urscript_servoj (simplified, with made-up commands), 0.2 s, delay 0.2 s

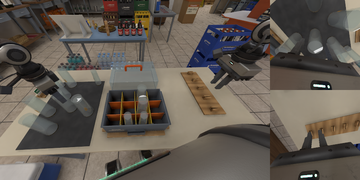R joints 80 109 -75 124 -84 92 -59, 256 -453 172, 1 0 -100, 96 -28 1, 22. L joints 114 44 -126 100 105 -70 -9, 456 229 122, 0 0 -100, 84 55 0, 69. Torso joints 391. Base. Head -19 50. Camera 113 -25 460, 60 -20 -77, -32 -95 0
right: servoj([1.3922, 1.9060, -1.3034, 2.1616, -1.4671, 1.6134, -1.0219])
right: rq_move(204)
left: servoj([1.9909, 0.7678, -2.1920, 1.7445, 1.8257, -1.2216, -0.1516])
left: rq_move(95)
set_torso([0.391])
set_base([0.000, 0.000, 0.0000])
set_head([-0.3268, 0.8787])

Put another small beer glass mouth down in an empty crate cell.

left: servoj([1.9942, 0.7684, -2.1893, 1.7445, 1.8281, -1.2269, -0.1522])
left: rq_move(174)
